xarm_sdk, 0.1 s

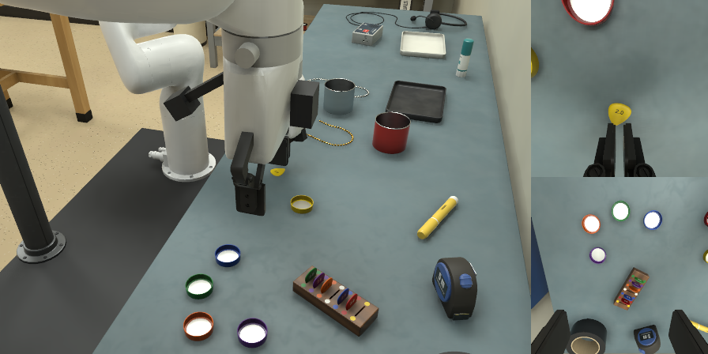R 378 -103 221, 0 0 -100, 0 100 0, 89. L 310 224 49, 1 0 -100, -93 36 0, 7. Camera 514 -540 552, -24 78 -58, 96 28 -1
right.set_servo_cartesian([377.9, -102.5, 221.1, -180.0, 0.0, -180.0])
right.set_gripper_position(850)
left.set_servo_cartesian([309.8, 223.7, 49.1, -179.7, 0.3, -111.3])
left.set_gripper_position(69)

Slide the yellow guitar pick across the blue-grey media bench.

right.set_servo_cartesian([377.9, -102.5, 221.0, -180.0, 0.0, -180.0])
left.set_servo_cartesian([308.8, 220.2, 44.1, -179.8, 0.3, -111.4])
left.set_gripper_position(82)
